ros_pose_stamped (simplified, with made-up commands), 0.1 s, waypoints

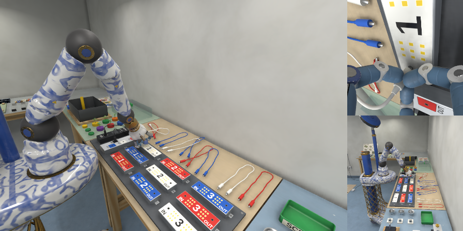R 480 1 47, 49 25 -83, -74 63 -25, 5, tips 0 -11 133, 6 3 128, -11 9 133. Base. Camera 53 -718 538, 62 69 -37, 75 -66 1
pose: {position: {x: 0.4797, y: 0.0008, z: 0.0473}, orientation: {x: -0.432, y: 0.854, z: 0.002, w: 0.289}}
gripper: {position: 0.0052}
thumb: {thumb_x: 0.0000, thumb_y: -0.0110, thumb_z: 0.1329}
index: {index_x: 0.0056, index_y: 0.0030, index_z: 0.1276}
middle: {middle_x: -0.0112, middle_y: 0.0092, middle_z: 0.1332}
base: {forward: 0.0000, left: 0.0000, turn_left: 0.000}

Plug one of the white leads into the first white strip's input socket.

pose: {position: {x: 0.4788, y: 0.0003, z: 0.0441}, orientation: {x: -0.432, y: 0.855, z: 0.003, w: 0.286}}
gripper: {position: 0.0000}
thumb: {thumb_x: 0.0000, thumb_y: -0.0033, thumb_z: 0.1274}
index: {index_x: 0.0040, index_y: 0.0027, index_z: 0.1273}
middle: {middle_x: -0.0021, middle_y: 0.0018, middle_z: 0.1263}
base: {forward: -0.0001, left: 0.0000, turn_left: 0.000}
